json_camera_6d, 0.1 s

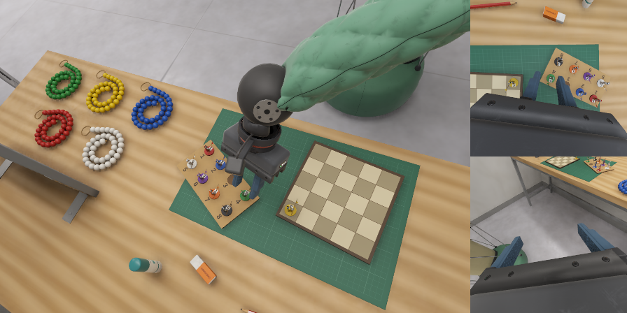R -37 -629 813, 50 86 8, -85 50 -15, 110. L 21 58 545, -12 71 70, -76 -52 39, 33. Camera 607, -19 -41 -89
{"right": {"position": [-0.037, -0.629, 0.813], "rotation": [0.166, -0.006, -0.986, -0.852, 0.503, -0.146], "gripper": 0.110}, "left": {"position": [0.021, 0.058, 0.545], "rotation": [-0.640, 0.482, -0.599, -0.759, -0.520, 0.392], "gripper": 0.033}}

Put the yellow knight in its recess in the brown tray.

{"right": {"position": [-0.037, -0.628, 0.813], "rotation": [0.165, -0.006, -0.986, -0.851, 0.504, -0.146], "gripper": 0.110}, "left": {"position": [0.071, 0.065, 0.535], "rotation": [-0.622, 0.499, -0.603, -0.776, -0.494, 0.391], "gripper": 0.033}}
